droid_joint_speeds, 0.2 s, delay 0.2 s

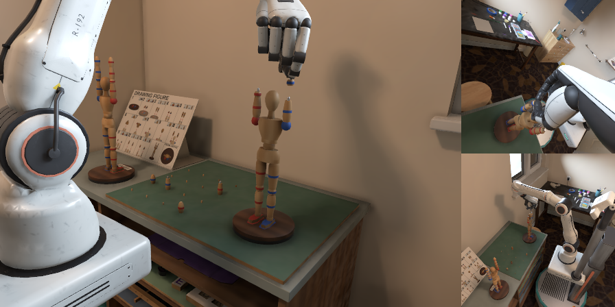R joints 9 16 76 -86 144 70, 514 -188 392, 1 -1 -100, -77 -64 0, 0, tips 24 56 155, 26 75 158, 10 64 89, -14 61 80, -31 59 73. Torso joints 461. Base. Camera -158 -517 435, 78 56 -29, 59 -81 4

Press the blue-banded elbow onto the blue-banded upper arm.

[0.00, 0.01, 0.03, 0.05, -0.05, 0.07, 1.00, 0.000, 0.000, 0.000, 0.000, 0.000, 0.000, 0.000, 0.000, 0.000, 0.000, 0.000, 0.000, 0.000, 0.000, 0.000, 0.000, 0.000, 0.000, 0.00]
